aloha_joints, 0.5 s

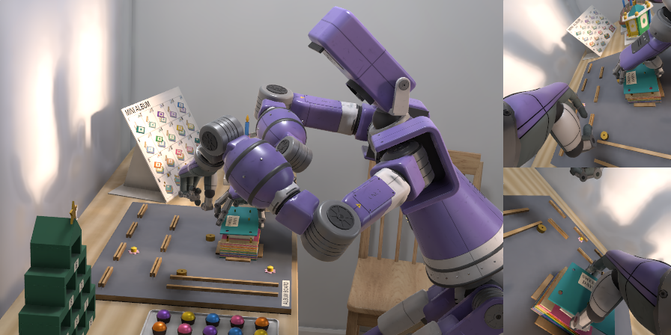R joints 132 3 -100 112 60 -101 103, 449 72 93, 5 -22 -97, 100 1 5, 86, tips 15 -2 124, 24 100 126, 7 98 125, -10 43 55. L joints 95 56 -34 98 92 -89 -20, 533 253 183, 0 0 -100, -58 81 0, 6, tips 17 -32 107, 18 -63 108, 7 -44 74, -10 -40 66. Torso joints 329. Base. Camera 365 1854 763, 4 -96 -28, -100 -5 6
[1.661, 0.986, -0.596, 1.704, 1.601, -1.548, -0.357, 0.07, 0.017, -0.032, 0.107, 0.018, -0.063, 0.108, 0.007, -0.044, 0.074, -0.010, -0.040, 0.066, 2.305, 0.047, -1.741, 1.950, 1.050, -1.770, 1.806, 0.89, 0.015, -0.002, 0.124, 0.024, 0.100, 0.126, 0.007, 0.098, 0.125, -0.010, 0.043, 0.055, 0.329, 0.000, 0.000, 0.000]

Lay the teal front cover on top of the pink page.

[1.661, 0.986, -0.596, 1.704, 1.601, -1.548, -0.356, 0.07, 0.017, -0.031, 0.107, 0.018, -0.063, 0.108, 0.007, -0.044, 0.074, -0.010, -0.041, 0.065, 2.273, 0.051, -1.778, 1.981, 0.981, -1.748, 1.842, 0.74, 0.015, 0.009, 0.125, 0.024, 0.097, 0.127, 0.006, 0.090, 0.125, -0.010, 0.043, 0.056, 0.329, 0.000, 0.000, 0.000]
